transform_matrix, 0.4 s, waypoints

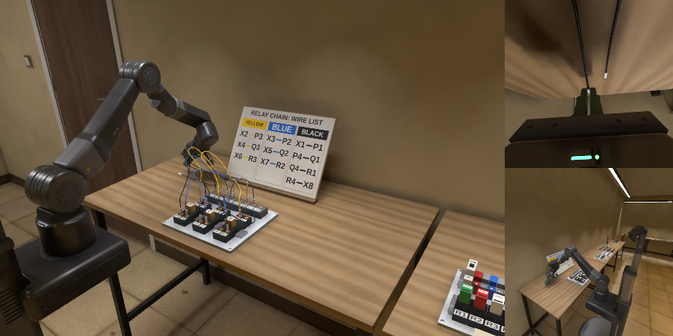R 697 160 48, 7 70 -71, -100 9 -1, 5. Base. Camera -372 -1022 677, 73 56 -39, 59 -80 -5
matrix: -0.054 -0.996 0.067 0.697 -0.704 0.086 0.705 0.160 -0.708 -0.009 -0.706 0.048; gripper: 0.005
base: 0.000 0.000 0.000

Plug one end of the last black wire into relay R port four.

matrix: 0.178 -0.971 0.157 0.689 -0.721 -0.021 0.692 0.153 -0.669 -0.237 -0.704 0.149; gripper: 0.000
